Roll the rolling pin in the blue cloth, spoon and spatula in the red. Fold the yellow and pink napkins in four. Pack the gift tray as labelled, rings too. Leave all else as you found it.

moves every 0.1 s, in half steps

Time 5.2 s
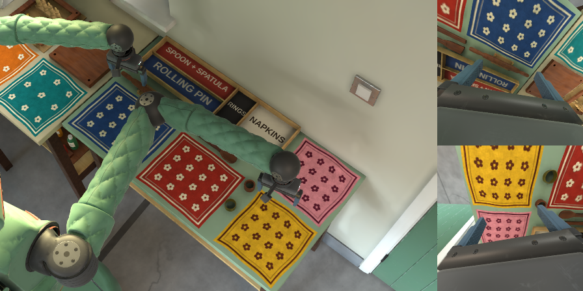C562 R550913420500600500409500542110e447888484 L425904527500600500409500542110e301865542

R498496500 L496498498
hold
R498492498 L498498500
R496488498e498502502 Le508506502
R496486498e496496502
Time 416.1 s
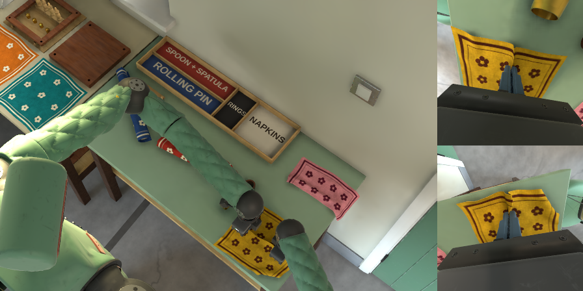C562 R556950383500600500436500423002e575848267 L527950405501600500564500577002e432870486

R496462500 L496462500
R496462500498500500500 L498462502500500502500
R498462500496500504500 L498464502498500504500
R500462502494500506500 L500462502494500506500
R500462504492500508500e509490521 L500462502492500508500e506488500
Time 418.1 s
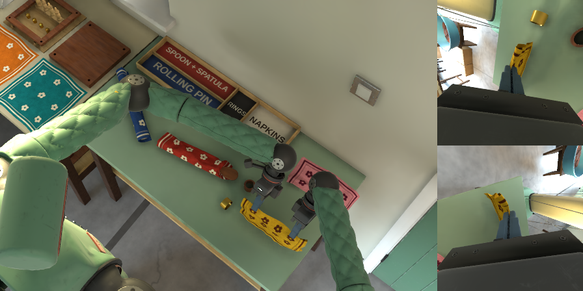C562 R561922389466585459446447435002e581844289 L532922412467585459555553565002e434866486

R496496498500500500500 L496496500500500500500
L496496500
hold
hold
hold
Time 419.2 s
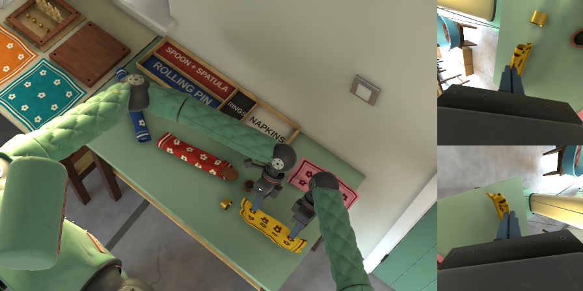C562 R561922389466585459446447435002e581844289 L532922412467585459555553565002e434866486

R502502504498500502500 L502502504498500502500
R505508510494500504500 L505508510496500504500
R511516517492500506500 L511516517494500506500
R515522521494500506500e503514550 L517522523494500506500
R517524523494500506500 L519526525494500506500
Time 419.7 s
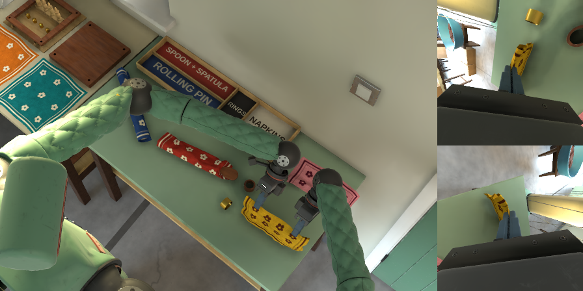C562 R564926393462581455448441438002e582846295 L535926416463582455552558562002e436869484

R517524523494500506500 L517524523492500506500
R515524521494500504500 L515522521494500506500
R515524521494500504500 L517524521496500504500
R515524521494500504500 L517526521496500504500
R515526521494500504500 L517526523496500504500
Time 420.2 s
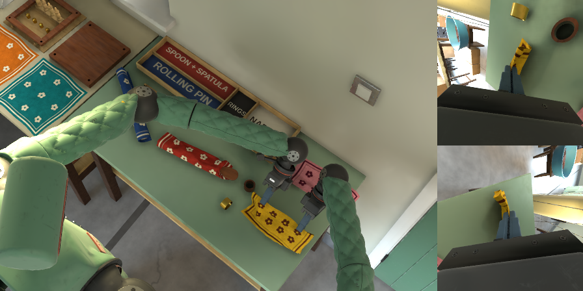C562 R569933399458576450451435442002e581850306 L540933422459577450549564559002e440872479

R517526523496500504500 L517526523496500504500
R517526523496500504500 L515526523496500504500
R515524521496500504500 L515524519496500504500
R513524519496500502500 L513524519496500504500
R511522517498498502500 L513522517496500502500e536502460
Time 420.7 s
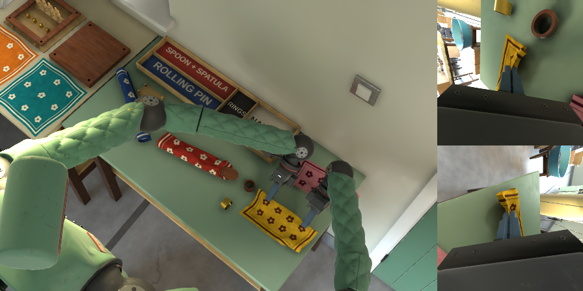C562 R574941405455572447454430445002e580856317 L545941428456572447546569555002e445875472

R511522517498498502500e491518552 L511522517
R511522517498500500500 L511522517500500500500
R511522517498500500500 L511524517498500502500
R509522515 L511520515
R509518513498500500500 L509518513
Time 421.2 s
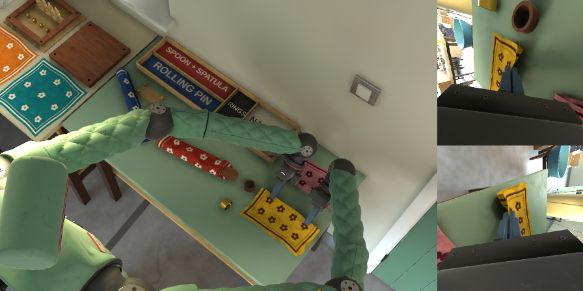C562 R578949409454570445456429446002e578859325 L549948433455570445545571554002e451876466

R505512510 L504512508500500500500
R504506506498500500500 L500506506
R500500502
L498496500500500500500
hold
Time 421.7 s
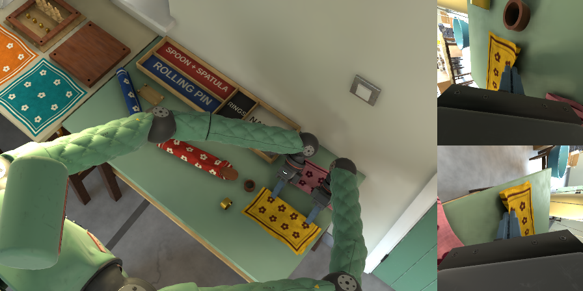C562 R579951411454569444456428447002e577861328 L550951435455570445545571554002e452877463

hold
hold
hold
R498496500500500500510 L496496498500500500510
R498496500500500500506 L496496500500500500506
R498494500500500500509 L498496500500500500509
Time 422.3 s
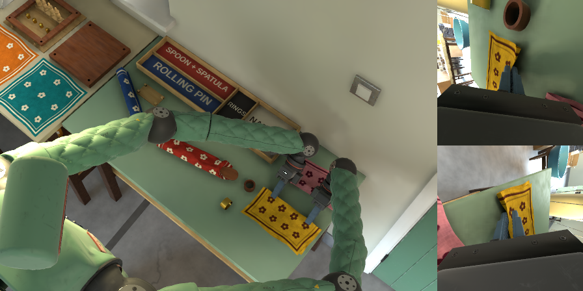C562 R579951411454569444456428447012e577861328 L551951435454570445545572553011e452877463

R498494502 L498494500
R500492502500500500510 L498492502500500500510
R500492502 L498492504
R502490506502500498503 L502490504500500498503
R504488508504500496500 L504490506504500496500
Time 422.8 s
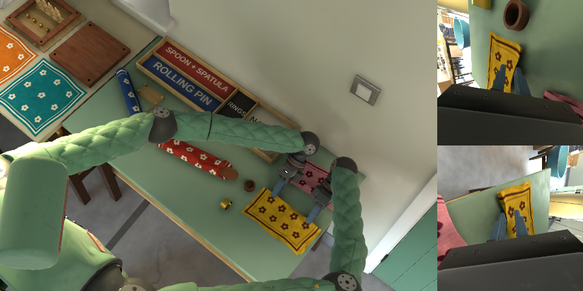C562 R580950412454570445455428447019e577860328 L551949435455570445545572553019e453876463

R507486512506500496500 L505486512506500496500
R511484515506500494500 L509484517506500494500
R513482517506500492505 L511482517506500492505
R513480519508500492500 L511480517508500492500
R513476519511500491504e499490516 L513476519511500491504
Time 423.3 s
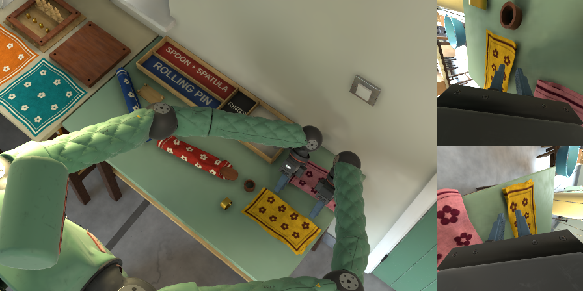C562 R583946417458575449452434442024e578858329 L555946440459576449549565558024e454872465

R513472517515500489500e504482508 L513472517515500487500
R511470517517500487504e504482498 L509470515517500485504
R509474513517500485500e503492490 L505474514517500485500
R506480508515500489500e502498498 L506480508513500489500
Re498506506
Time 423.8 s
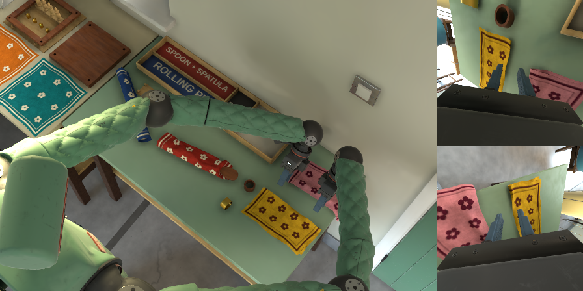C562 R587940420467586461445449434032e580852323 L558940444468586461556550566032e451866472

L498496500
hold
hold
R500492500502510498503 L494486504504500496503e508492492
R506490500506520496505 L489476509507498490507e497486512
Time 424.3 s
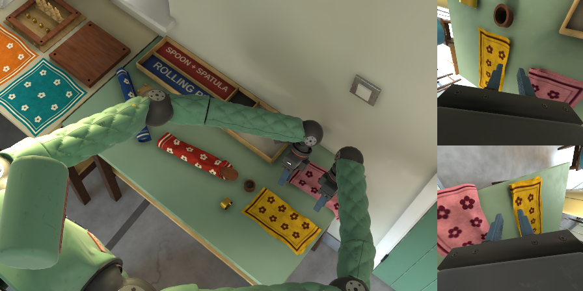C562 R587940421467587463443450435032e580852322 L558939444469587462556549567032e450865473

R514486499508524494500 L483464517507498488500
R520484499508526494507 L479458523507498488510
R526482499510530497500 L476452527509498486500
R528484500510532497503 L472454531509498486512
R532484498510532497500 L468460532509498488500
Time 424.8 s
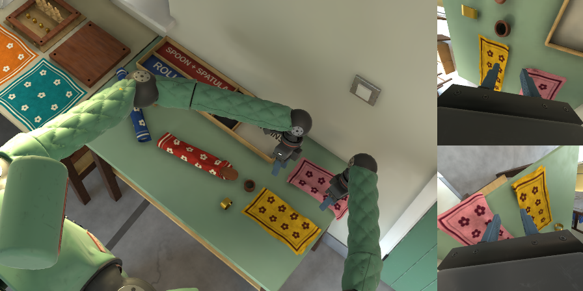C562 R594937421463591480425458448042e581851313 L553929451481593469560536571045e438858486

R530484500510532497500e501500488 L466468530507498488500e466486532
R532486498510532497500 L462480532505498488500e460492532
R530488498508530498505 L454488536503498488503e452500533
R528494498508530504500 L444492541501498488500e440506537
R528498500508528508500 L435492547501500488500e434506538
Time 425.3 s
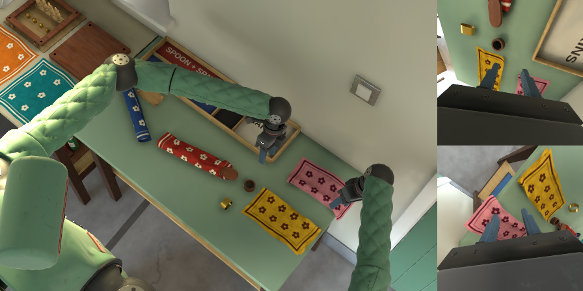C562 R603934421460592499413461469047e581850305 L542924460492596473562526574048e421855499

R528500498505528512500 L427492552503500488500
R530500496505528512505 L421492556503498490503
R530502494507528512500 L417492560501498488500
R530502496507530514500 L413494561501500488500e404502535
R530504496505528514500 L411494561501500488500e406502529
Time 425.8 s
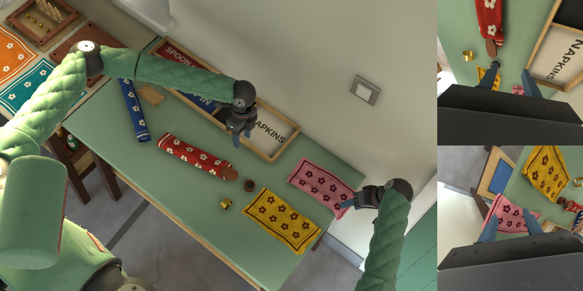C562 R612936420451585516413452491052e580854302 L520923476504597475564517575051e394855511

R530506496505528514505 L408494565501498488503e401504525
R528506496507528514500 L408496563501498490500e399502520
R526508495507528514500 L413494561501498490500e403502515
R522506497505526514500 L419494556501500490500e411504509
R520508497505524516504 L421496554501500488503e416502505
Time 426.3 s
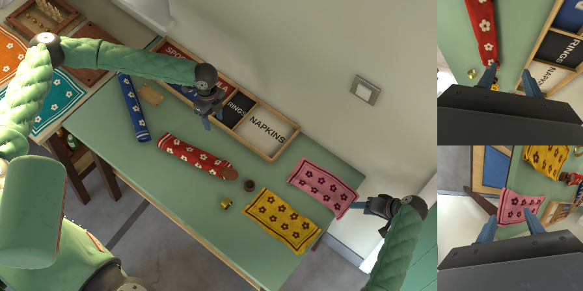C562 R620938419445577534421439510057e579858300 L497922493514596477564509576054e363854517

R518508499503522518500 L427498548501500490500e422502502
R516510499501518520500 L433496546501498490500e430502498
R514514499501516522500 L446496537501498490500e444502497
R514518499501516524500 L454498532500500492503
R514520499501516524500 L469498520500500492500
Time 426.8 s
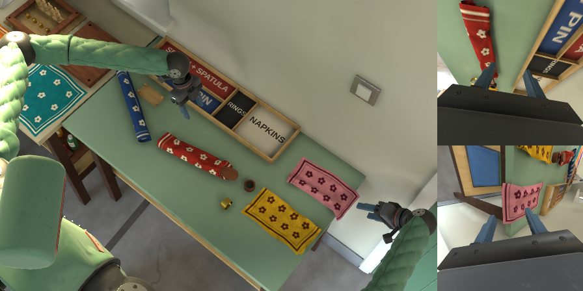C562 R625943419438564545438425522061e577865305 L480922504524595477564502576060e341853517

R514520499501516524503 L479496513500498492500
R510516499501516524500 L490498505
R506514498501514522504 L494498502
R504508498501512520500
R500504500499510516500
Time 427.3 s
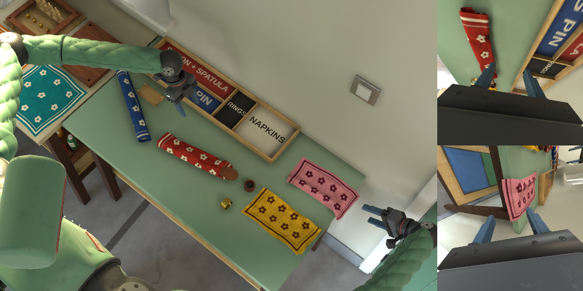C562 R629948419432549554460413529066e574873313 L478921506527594478564500577060e337853516

R498500500499508510500
R496496500
hold
hold
R492500504498500496500
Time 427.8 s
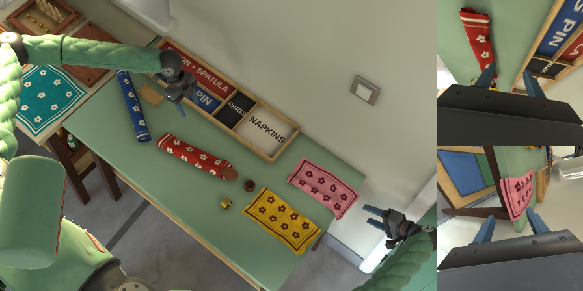C562 R629948419432546557465411530066e574874313 L478921506527594478564500577060e337853516

R486506507496500496500
R479512513496500494500
R473518519494500494500e496506530
R469522522494500494500e496506530
R467520522496500494500
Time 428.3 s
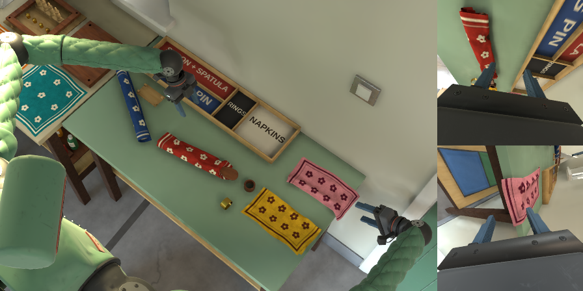C562 R623953423434552554460415534066e574874312 L478921506527594478564500577060e337853516

R469516520496500494500
R473510521496500496500
R475504519
R477500515498500498500
R479498513
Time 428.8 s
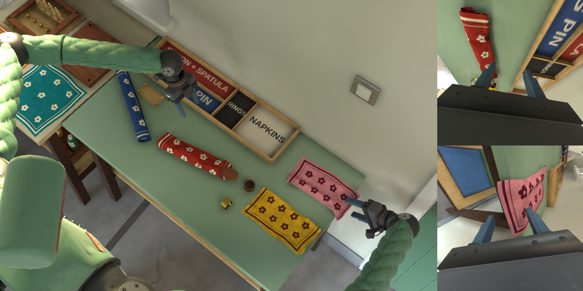C562 R617957428436556553457417536066e574875312 L478922506527594478564500577060e337853516

R479498515
R481498513
R481498511
R485496509
R490496507500500500497
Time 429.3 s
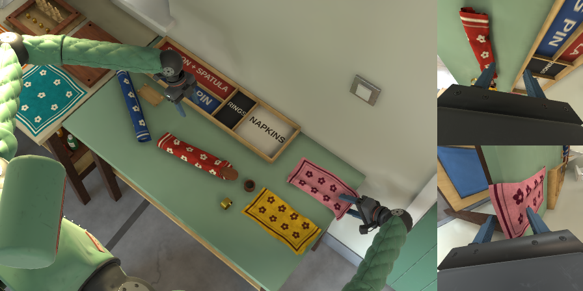C562 R612957432436556553457417536066e573876311 L478922506527594478564500577060e337853516

R492494504500500500497
R492494502
R494492502
R496490502502500500496
R498490500
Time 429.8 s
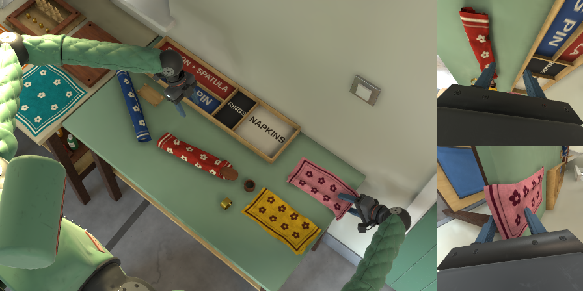C562 R611957433436556553457417536059e573876311 L478921506527594478564500577060e337853516

R498492498500500500497e499498526
R498490498e499498526
R498490498500500500496
R498494496
R500492496500500500496
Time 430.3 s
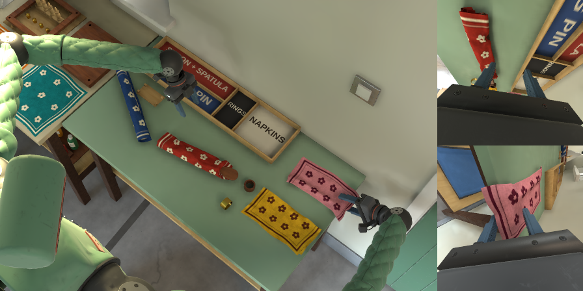C562 R612955432436555553458417536052e574874311 L478922506527594478564500577060e337853516

R502492496
R502492496500500498496
R502492496
R502492494500500500496
R502492494
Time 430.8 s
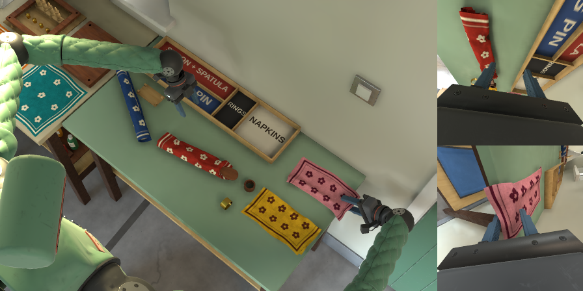C562 R613954431436556553457417536040e574874310 L478921506527594478564500577060e337853516

R504492494500500500495
R504490496
R502490496500500500495
R500492496
R500492496500500500495
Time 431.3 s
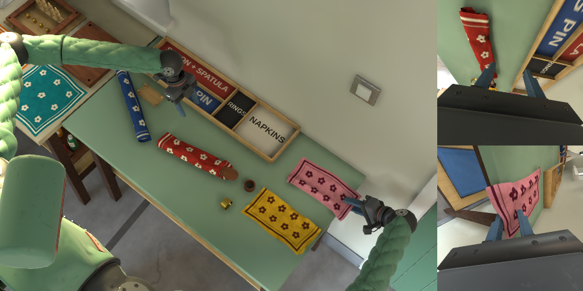C562 R615953430436556553458417536030e574873310 L478921506527594478564500577060e337853516

R500490498
R500490498500500498495
R498492498
R498494498500500500500
hold
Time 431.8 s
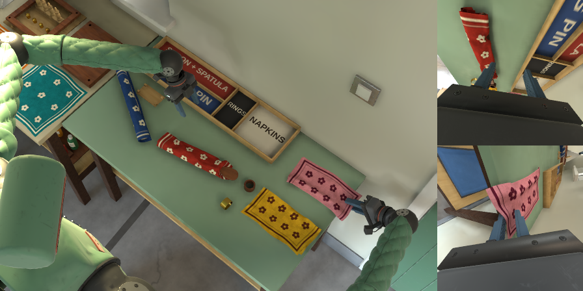C562 R615952429436556553457417536020e574873309 L478921506527594478564500577060e337853516

hold
hold
R498496498500500500495
R498496498500500500490
R498498498
R500498498500500500497
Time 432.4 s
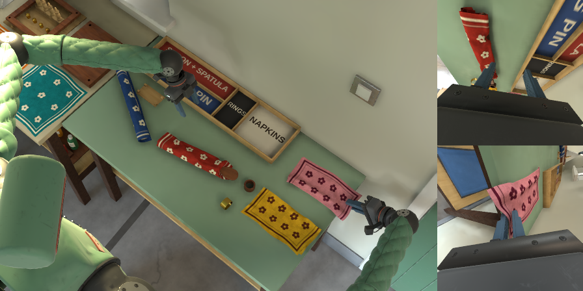C562 R615952429436556553458417536010e574873309 L478921506527594478564500577060e337853516

R500500496
R500500496500500500495
R500500496
R500500498
hold
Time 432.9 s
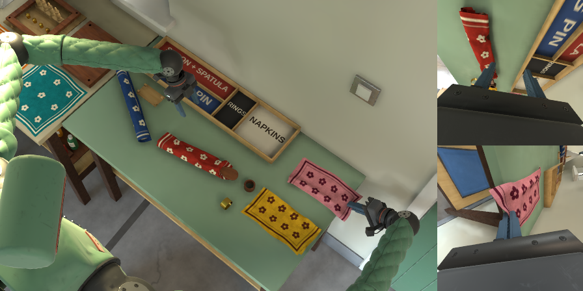C562 R616953429436555553458417536002e574874310 L478921506527594478564500577060e337853516

R496496500
R496494500
hold
hold
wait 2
R496490500496500496500
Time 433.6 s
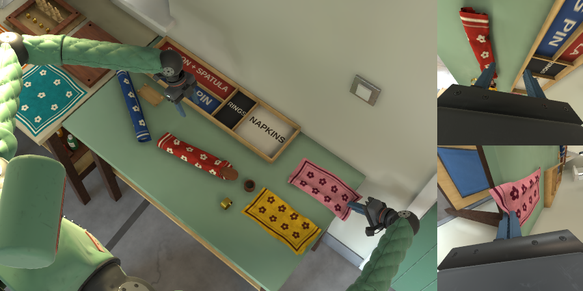C562 R616953429436556553457417536002e574874310 L478922506527594478564500577060e337853516

R494484502494500492500
R494476502493500490500
R492470504493500490500
R490466505491500489500e509474511
R490464507491500489500
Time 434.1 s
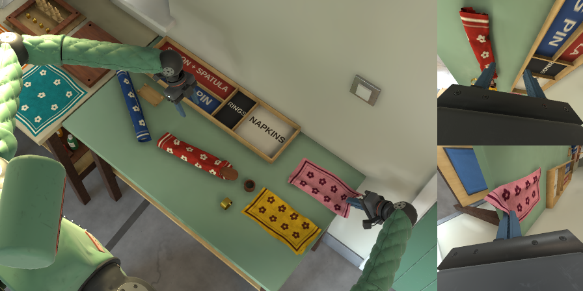C562 R614947430442566548450425542002e577867306 L478921506527594478564500577060e337853516

R490462507491500487500
R487466509489500487500
R485470509487498485500
R485472511487498483500
R483472513485500481500
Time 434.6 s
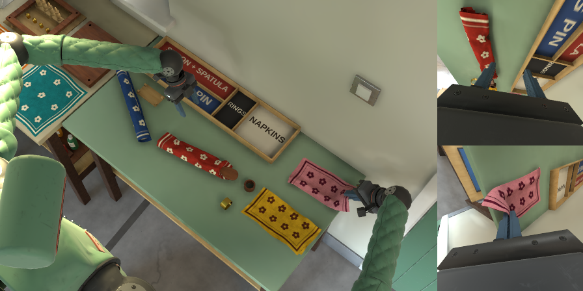C562 R611939433452578540440438550002e579858304 L478922506527594478564500577060e337853516

R481472513483500481500
R479474515483500481500e508468533
R477476517483500479500
R477478519483500479500
R477482519483500479500
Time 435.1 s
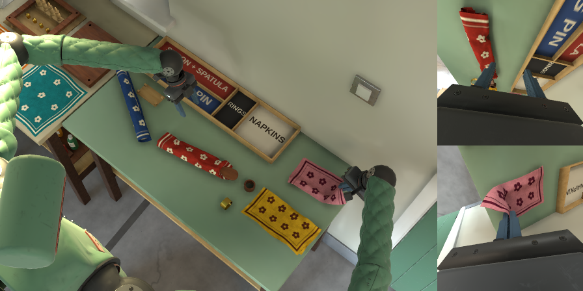C562 R606934437468591526430459558002e582849307 L478921506527594478564500577060e337853516

R473486521483500479500
R471486522483500481500
R468486528481500479500
R464490530481500477500
R466490528481500479500e498480572
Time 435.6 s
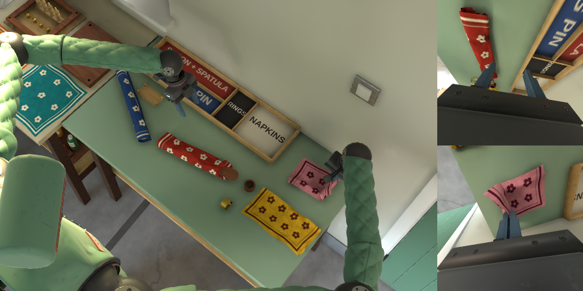C562 R598932445487599511424483563002e582842317 L478922506527594478564500577060e337853516

R471492524483500481500
R477492519485500481500
R483494511487498485500
R492496504492500492500
hold
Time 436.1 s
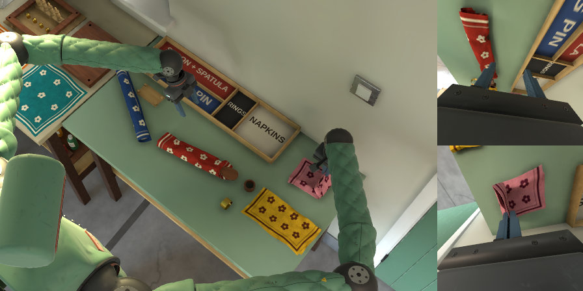C562 R594931448500600500423500564002e582838327 L478922506527594478564500577060e337853516

R498496498
hold
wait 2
R500496498
hold
hold
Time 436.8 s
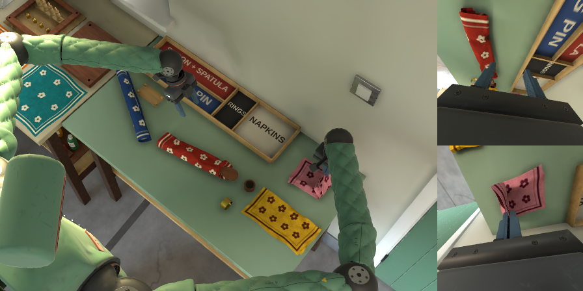C562 R594931448500600500423500564002e582838327 L478922506527594478564500577060e337853516

hold
R496498504496500496500 L492498502504504502500
R489498509493500490500 L484498505506510502503
R481496519489498487500 L473498509506512504500
R471498526487500485500 L463500514506512504500
